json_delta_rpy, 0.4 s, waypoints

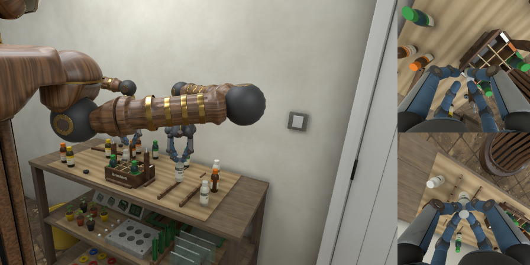R 517 -312 1051, 0 0 -100, 26 97 0, 19, tips 0 -19 178, 20 0 178, 0 20 178, -19 0 178. L 632 66 1015, 1 0 -100, -6 -100 0, 29, tips 0 25 178, 24 0 178, 0 -25 178, -25 0 179. Base. Camera -371 -839 1497, 85 42 -30, 46 -89 5

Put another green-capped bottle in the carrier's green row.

{"right": {"position": {"x": 24.6, "y": 72.4, "z": 109.2}, "rotation": {"roll": 0.0, "pitch": 0.3, "yaw": 0.1}, "grip": 0.02, "thumb": {"thumb_x": 0.0, "thumb_y": 12.7, "thumb_z": -7.2}, "index": {"index_x": -17.2, "index_y": 0.2, "index_z": -10.0}, "middle": {"middle_x": -0.3, "middle_y": -19.1, "middle_z": -11.0}, "ring": {"ring_x": 17.5, "ring_y": -0.1, "ring_z": -10.2}}, "left": {"position": {"x": 130.4, "y": -16.3, "z": -2.9}, "rotation": {"roll": 0.1, "pitch": 0.6, "yaw": -8.1}, "grip": 0.16, "thumb": {"thumb_x": 0.0, "thumb_y": 1.4, "thumb_z": 1.0}, "index": {"index_x": 1.8, "index_y": 0.0, "index_z": 0.9}, "middle": {"middle_x": 0.2, "middle_y": -0.4, "middle_z": 0.2}, "ring": {"ring_x": -1.1, "ring_y": 0.0, "ring_z": 0.1}}}
